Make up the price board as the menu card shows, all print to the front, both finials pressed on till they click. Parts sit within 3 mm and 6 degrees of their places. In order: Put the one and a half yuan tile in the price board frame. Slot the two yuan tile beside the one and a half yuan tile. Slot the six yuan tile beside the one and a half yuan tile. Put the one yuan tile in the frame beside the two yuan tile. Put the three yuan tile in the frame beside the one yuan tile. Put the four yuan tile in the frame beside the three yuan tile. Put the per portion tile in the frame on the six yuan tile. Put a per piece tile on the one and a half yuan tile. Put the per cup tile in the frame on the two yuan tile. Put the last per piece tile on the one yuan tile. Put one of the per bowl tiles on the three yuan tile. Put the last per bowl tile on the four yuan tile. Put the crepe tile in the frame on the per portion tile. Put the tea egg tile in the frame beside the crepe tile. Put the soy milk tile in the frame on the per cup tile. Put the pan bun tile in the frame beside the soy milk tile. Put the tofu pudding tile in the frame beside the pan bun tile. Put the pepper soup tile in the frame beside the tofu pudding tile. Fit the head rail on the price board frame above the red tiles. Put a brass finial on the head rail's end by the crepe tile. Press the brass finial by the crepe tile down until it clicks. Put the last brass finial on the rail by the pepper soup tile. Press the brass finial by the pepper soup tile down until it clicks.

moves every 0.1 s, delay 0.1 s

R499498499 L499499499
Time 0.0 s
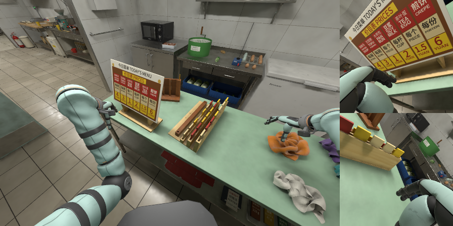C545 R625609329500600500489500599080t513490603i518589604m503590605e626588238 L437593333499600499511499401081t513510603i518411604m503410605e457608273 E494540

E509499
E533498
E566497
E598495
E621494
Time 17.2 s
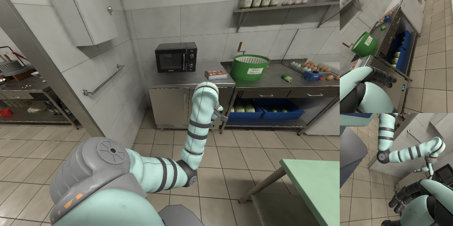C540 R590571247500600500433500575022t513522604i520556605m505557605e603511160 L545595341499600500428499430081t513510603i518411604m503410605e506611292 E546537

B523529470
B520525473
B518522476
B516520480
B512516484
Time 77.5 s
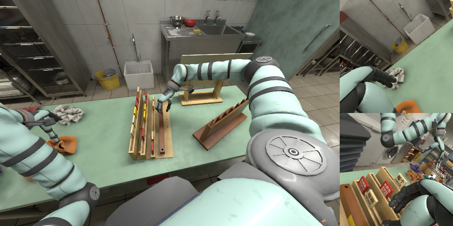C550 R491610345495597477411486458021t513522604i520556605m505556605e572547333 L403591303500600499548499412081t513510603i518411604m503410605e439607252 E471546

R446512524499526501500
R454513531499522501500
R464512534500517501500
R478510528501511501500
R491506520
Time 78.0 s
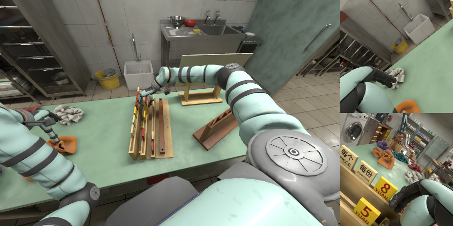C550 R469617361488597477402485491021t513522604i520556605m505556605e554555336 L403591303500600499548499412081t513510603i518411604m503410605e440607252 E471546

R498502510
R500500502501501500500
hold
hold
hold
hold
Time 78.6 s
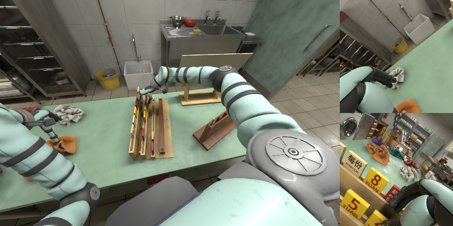C550 R469618364487597478401485492021t513522604i520556605m505556605e552556336 L403591303500600499548499412081t513510603i518411604m503410605e439607252 E471546

R500499499
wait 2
R500508497500501501500t500503500i500499500m500498500
R500516496t500505500i500497500m500496500
R500514497
R500510498t500504500i500497500m500496500
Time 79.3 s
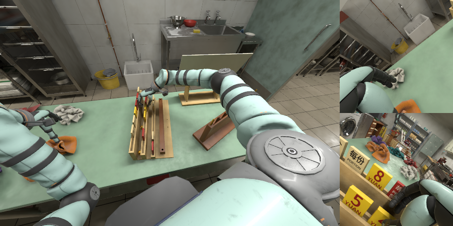C550 R469623363486597478402484493016t513525604i520555605m505554605e552560336 L403591303500600499548499412081t513510603i518411604m503410605e439607252 E471546

R500504499t500504500i500496500m500496500
Rm500496500
Rt500504500i500496500m500496500
Rt499504500i500496500m500496500
Rt499499500i500496500m500500501
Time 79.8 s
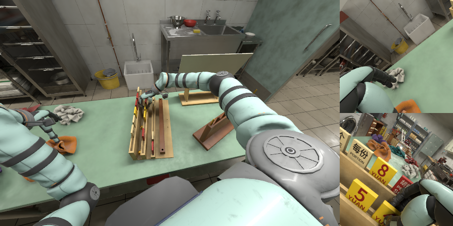C550 R469625363486597478402484493007t513530604i520550605m505549605e551561335 L403591303500600499548499412081t513510603i518411604m503410605e439607252 E471546

R500493499t500501499i499500500m500499500
R500486499t501507498i499499500m500498499
R500475498t501512496i499498498m500495497
R500464497t501513496i499495498m499494497
R501457492
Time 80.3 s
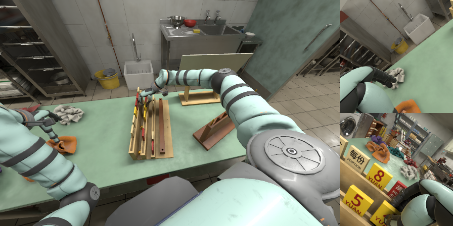C550 R469620363486597478402484493004t513531604i520549605m506548605e553557336 L403591303500600499548499412081t513510603i518411604m503410605e439607252 E471546

R505456485500498500500
R520470473500492500500
R536485464500485499500
R548491466499480498500
R554492474499477498500
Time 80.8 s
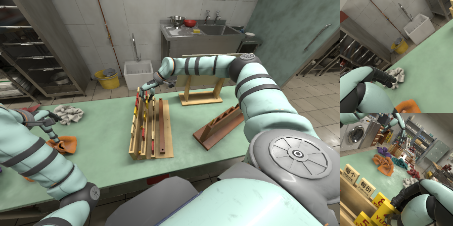C550 R480602351490597478404485478003t513532604i519549605m505548605e570544334 L403591303500600499548499412081t513510603i518411604m503410605e440607252 E471546

R557492481500476498500
R558492485500475498500
R558492489499474497500e519487490
R559492492500474497500e514487492
R559492493500474498500
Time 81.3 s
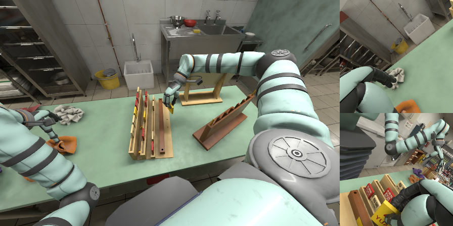C550 R509599343502597477420488441003t513532604i519549605m505548605e581539329 L403591303500600499548499412081t513510603i518411604m503410605e439607252 E471546

R559492495500474498500
R560492497501475498500
R560492499501475497500
R560493500501474497500
R559493501501474498500
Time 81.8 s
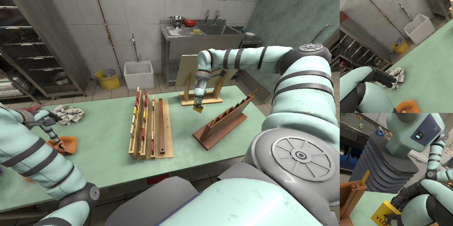C550 R545595342514598484459491409003t513532604i519549605m505548605e593531320 L403591303500600499548499412081t513510603i518411604m503410605e439607252 E471546

R559493503501474498500
R559493505501474498500
R559493507501474498500t500510496i499494498
R559494509502474498500
R559495512502475499500
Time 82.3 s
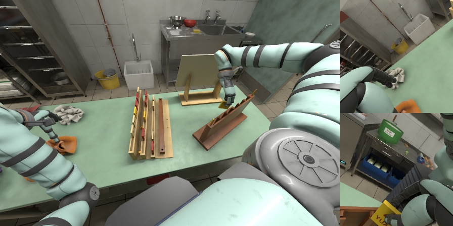C550 R578592346520598496506494400003t513532604i519549605m505548605e601527312 L402591303500600499548499412081t513510603i518411604m503410605e439607252 E471546

R558495515501475499500
R557496519502475499500
R555498524502477499500
R547501530501480499500
R536503533501484499500e488502515
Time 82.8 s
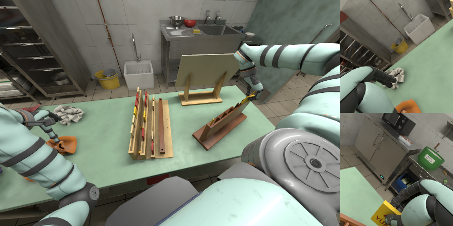C550 R606591356518598506545497411003t513532604i519548605m505547605e605526308 L402591303500600499548499412081t513510603i518411604m503410605e439607252 E471546

R520503528502490499500
R508502520502495499500
R502501509
R500498501501499499500
hold
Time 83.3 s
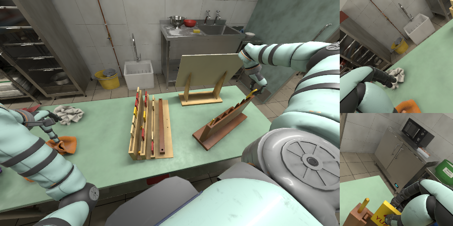C550 R616594369517598510559498419003t513532604i519548605m505547605e600528314 L402592303500600499548499412081t513510603i518411604m503410605e439607252 E471546

hold
R499499501497497495500
R499501502493494491500
R499502501495496493500
R499503499
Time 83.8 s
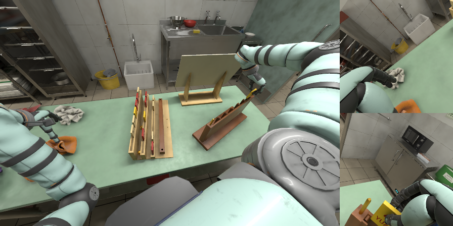C550 R616595370525597506562488423003t513532604i519548605m505547605e596529317 L402591303500600499548499412081t513510603i518411604m503410605e438607252 E471546

R500504498
R500506498
R500509498
R500511499
R499511499
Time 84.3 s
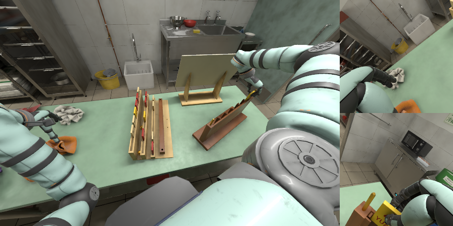C550 R617599370526596505562487423003t513532604i519548605m505547605e596531318 L402591303500600499548499412081t513510603i518411604m503410605e438607252 E471546

R499509498
R499504498
R500500498
R500498498
hold
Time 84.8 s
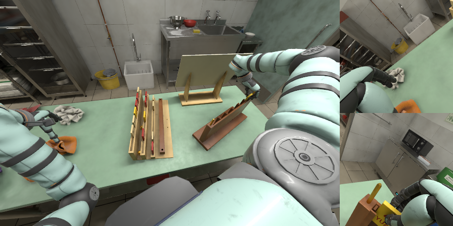C550 R617603370526596505563487423003t512532604i519548605m505547605e595532319 L402591303500600499548499412081t513510603i518411604m503410605e439607252 E471546

hold
hold
hold
R500497498
hold
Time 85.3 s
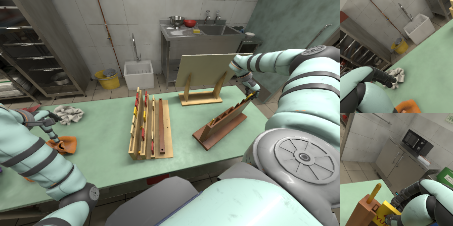C550 R617603370526596505563488423003t512532604i519548605m505547605e595532319 L402591303500600499548499412081t513510603i518411604m503410605e439607252 E471546

hold
hold
R499497499t500505499i500497499m500497499
R499496499t501500500i500499500m500499500
R499496498t500499500i500501500m500501500
R500495498t500499500i500502500m500502500
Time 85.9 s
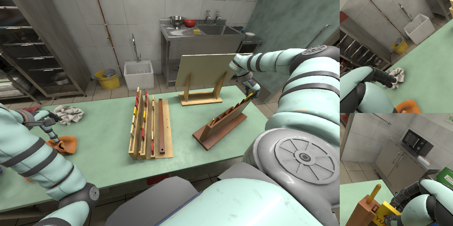C550 R616603370526596505562487423005t512530604i520548605m505548605e595532319 L402591303500600499548499412081t513510603i518411604m503410605e439607252 E471546

R500492498t500499500i500503500m500503500
R499488497t500498500i500503500m500503500
R499482492t500494500i500506500m500507500
R498477484500502500500t500494500
R487476469499508501500t500495500
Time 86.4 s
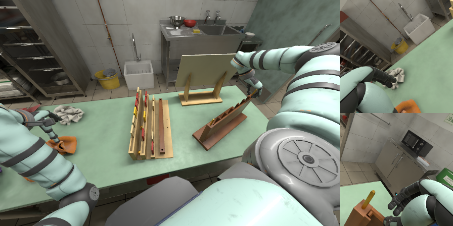C550 R616597367526596506562488423015t513526604i519554605m505554605e599528314 L402591303500600499548499412081t513510603i518411604m503410605e439607252 E471546

R474477457499513502500
R462481457499518502500
R453487462499522503500
R447491467499524503500
R445493471499524503500
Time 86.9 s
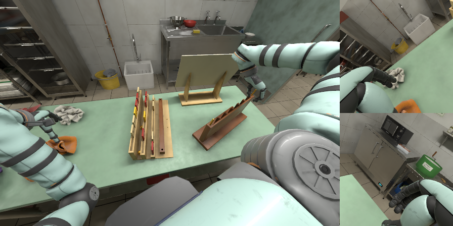C550 R601588350524597500541490409021t512522604i520556605m505556605e605525307 L402591303500600499548499412081t513510603i518411604m503410605e438607252 E471546

R444495474500524504500
R443496475500525504500
R443497477500525504500
R442498479501525504500
R440500480501525504500e492499508
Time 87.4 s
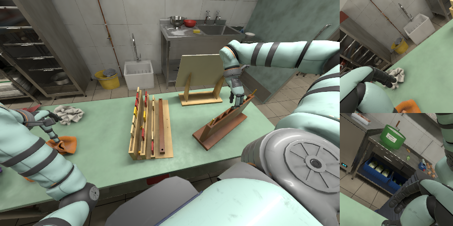C550 R570586335517598492498492400021t512522604i520556605m505556605e604525308 L402591303500600499548499412081t513510603i518411604m503410605e439607252 E471546

R440501482501525504500
R439501484502525504500
R439502484502525504500
R439503485502525504500
R439505487502526504500
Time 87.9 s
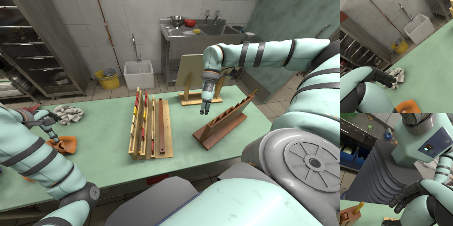C550 R534587326508599491451496413021t513522604i520556605m505556605e597525315 L403591303500600499548499412081t513510603i518411604m503410605e439607252 E471546

R439506489502526503500
R439506490503525503500e476500518
R438507492503524503500
R438509494503524502500
R438511496503524502500
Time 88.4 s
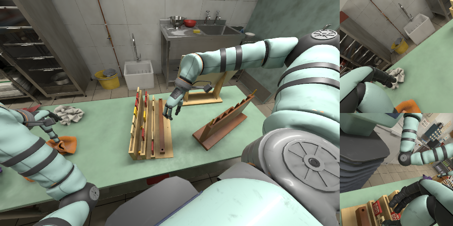C550 R504591322503600493420498440021t513522604i520556605m505556605e587526323 L402591303500600499548499412081t513510603i518411604m503410605e439607252 E471546

R438512499503524502500
R440515504503523502500
R442518509503521502500
R450521516503517501500e443497507
R460522521502513501500e447498502
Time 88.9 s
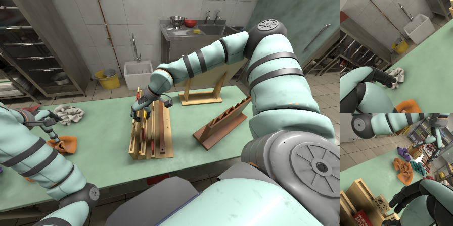C550 R472600324501600497402500478021t512522604i520556605m505556605e559524333 L403591303500600499548499412081t513510603i518411604m503410605e439607252 E471546

R475518520502509501500e464500500
R488511515
R496505507
hold
hold
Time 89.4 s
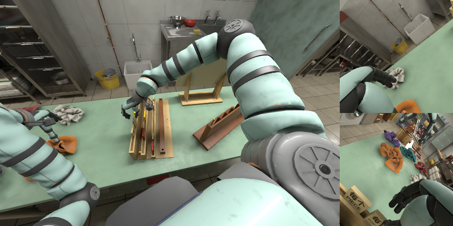C550 R460608332501600499400501491021t512522604i520556605m505556605e544525333 L403591303500600499548499412081t513510603i518411604m503410605e440607252 E471546

hold
hold
hold
hold
R501499499
hold
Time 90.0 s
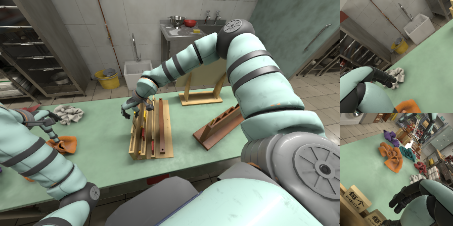C550 R460609333500600500400500491021t512522604i520556605m505556605e544525333 L403591303500600499548499412081t513510603i518411604m503410605e439607252 E471546

R500499499
hold
hold
R500509500t500506500i500496500m501495500
R500519501501501500500
R500517500i500496500m500495500
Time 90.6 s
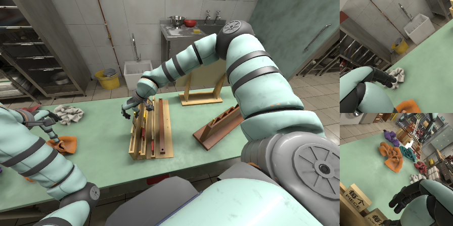C550 R460612333500600500400500492017t513525605i520555605m505554605e542527334 L403591303500600499548499412081t513510603i518411604m503410605e439607252 E471546

R500510499t500505500i500496500m500495500
R501504498t500504500i500496500m500495500
R501500498500500500500t500504500i500496500m500495500
R500499498t500500499i500495500m500499500
Ri500495500
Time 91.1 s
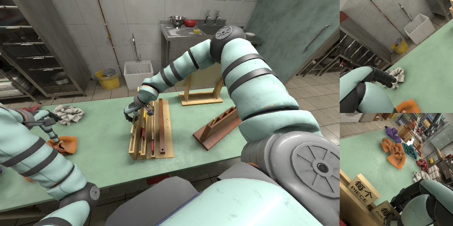C550 R460616334500600500400500492006t513530605i520549605m506548606e541528334 L403591303500600499548499412081t513510603i518411604m503410605e439607252 E471546

R500498499t500503499i500500499m500498499
R500493499t501509498i500499499m499495498
R502487498500499500500t501514496i499497498m499494497
R510479497500495500500t501514496i499495498m499493497
R519472497500489500500i499494498
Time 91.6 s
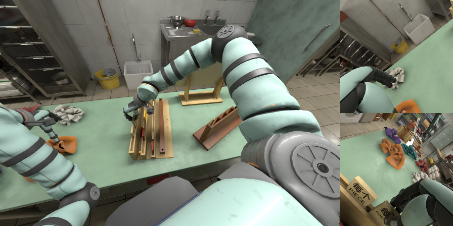C550 R461613333500600500400500490003t513531604i520548605m505547605e546527334 L403591303500600499548499412081t513510603i518411604m503410605e440607252 E471546

R529465497500483500500t501512496
R537459497500478500500
R541457497499475501500
R542457496499474500500
R543457496499473500500
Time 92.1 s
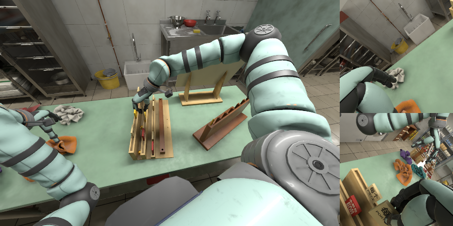C550 R476595333499600501409499459003t513532604i520548605m505547606e564527332 L403591303500600499548499412081t513510603i518411604m503410605e439607252 E471546

R543457496498472500500
R544459496498472499500
R544461496499472499500
R545462496499471499500
R547464496498470499500
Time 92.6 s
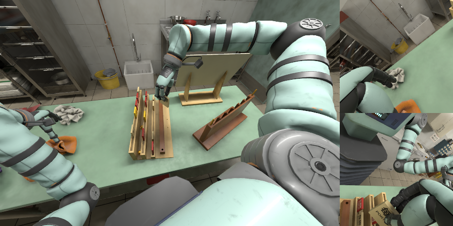C550 R500573331498600499441498419003t513532604i520548605m505547606e580522326 L403591303500600499548499412081t513510603i518411604m503410605e439607252 E471546

R548467496498470499500
R548470495499469498500
R549475495499468498500
R551481496499468498500
R552490496499467497500e513489485
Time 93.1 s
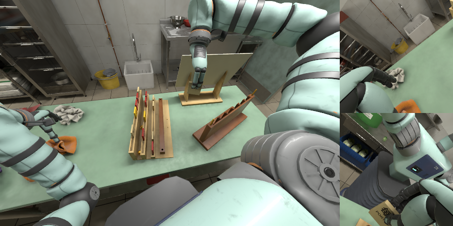C550 R530556330499600497500497400003t513532604i520548605m505547606e590516317 L403591303500600499548499412081t513510603i518411604m503410605e439607252 E471546

R550501495498467497500e513486482
R545519495498471498500e513492484
R540535496499474498500
R531547497500480498500
R521555498500487498500
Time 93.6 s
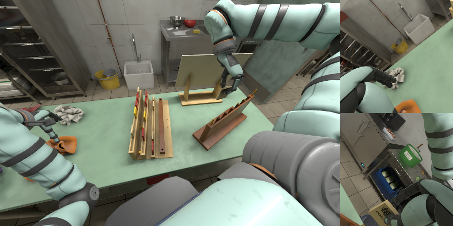C550 R553563329502600495548494413003t513532604i520548605m505547606e597514310 L403591303500600499548499412081t513510603i518411604m503410605e439607252 E471546

R512556498500492499500
R505550498500496500500
R502535498501498500500
R501520498
R500508498
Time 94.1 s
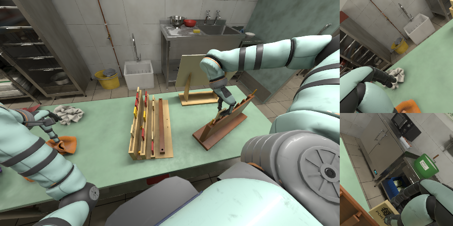C550 R560591328505600494561493421003t513532604i520548605m505547606e598522313 L402591303500600499548499412081t513510603i518411604m503410605e439607252 E471546

hold
R500498498
hold
R500499499
R500503499501498502500
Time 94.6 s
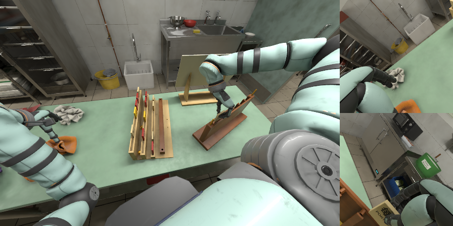C550 R560594328504600495561493421003t513532604i520548605m505547606e598523313 L403591303500600499548499412081t513510603i518411604m503410605e439607252 E471546

R500507499501497503500
R500511499501498502500
R500514498501499501500
R500514498
R499512499
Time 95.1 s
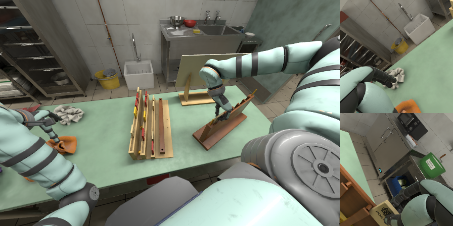C550 R560600328501600496563496423003t513532604i520548605m505547606e598525315 L403591303500600499548499412081t513510603i518411604m503410605e439607252 E471546

R499506499
Rt500511496i498493497
hold
hold
hold
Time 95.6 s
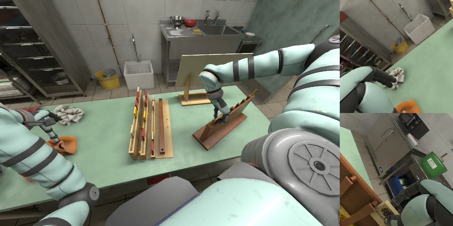C550 R560603328501600496563496423003t512531604i519547605m505547605e597525315 L403591303500600499548499412081t513510603i518411604m503410605e439607252 E471546

Rt500509497i500496499m500495498
R500497499t500503499i500499499m500498499
R500496499t500499500i500501500m500501500
R500495498t500499500m500501500
R499492498t500498500i500502500m500502500
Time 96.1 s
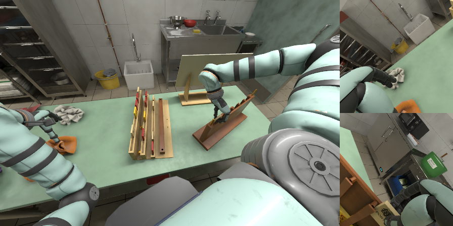C550 R560602328501600497563497423006t512529605i519548605m505548606e597525315 L403591303500600499548499412081t513510603i518411604m503410605e439607252 E471546

R499488498t500498500i500503500m500502500
R499480499t500495500i500506500m500507500
R495471498500503500500t501494500i500506501m500508500
R480466496500512499500
R465465495501522498500
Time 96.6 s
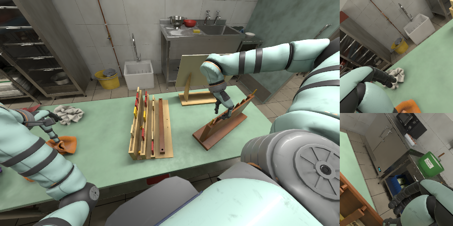C550 R558592328501600497560497420018t512524605i519555605m505555606e599523313 L402591303500600499548499412081t513510603i518411604m503410605e439607252 E471546

R454475495501528497500
R449487494501531497500
R447495494501533497500i501501500e477502518
R447500494501534498500e477501516
R447504494501534498500
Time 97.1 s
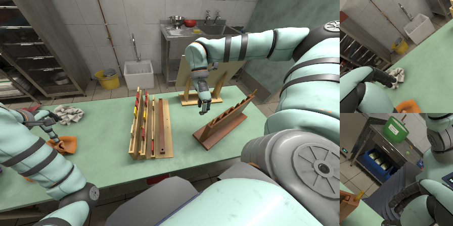C550 R530584325507600498503498400022t513522605i520556606m505557606e587521322 L403591303500600499548499412081t513510603i518411604m503410605e439607252 E471546

R448506493500533498500
R448508494499533498500
R447510495499534498500
R448512495499534499500
R448514494499533499500
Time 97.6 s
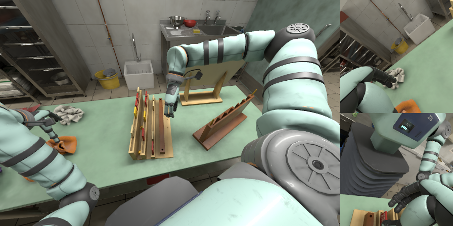C550 R504588323510599493449499414022t513522605i520557606m505557606e577525328 L403591303500600499548499412081t513510603i518411604m503410605e439607252 E471546

R448515494499533499500
R449516494498533499500
R450519494498532499500e469504508
R451521494498532500500e465500506
R454522495498530501500
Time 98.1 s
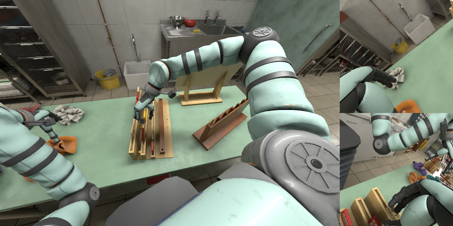C550 R474600320508598482407501464022t513522605i520557606m505557606e558528334 L403591303500600499548499412081t513510603i518411604m503410605e439607252 E471546

R460521495498526501500
R473518496499518501500
R486514497500510501500
R494507498
hold
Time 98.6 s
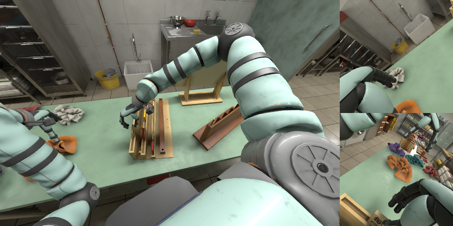C550 R461608319502598479400500491022t513522605i520557606m505557606e546527334 L403591303500600499548499412081t513510603i518411604m503410605e440607252 E471546

hold
hold
R501510499500501500500t500503500i500496500m500496500e493502501
R501519499t500506500i500493500m500494500e488504500
R500516499m500494500
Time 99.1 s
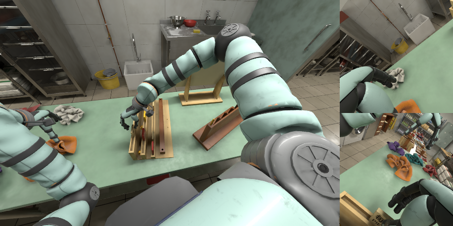C550 R461612319502598479400500492019t513524605i520555606m505555606e544527334 L403591303500600499548499412081t513510603i518411604m503410605e439607252 E471546

R501511499t500505500i499493500m500494500
R501505499t500505500i499493500m500494500
Rt500505499i500493499m500494499
Rt500501500i500497499m500494499
Rt500505499i499496499m500498499
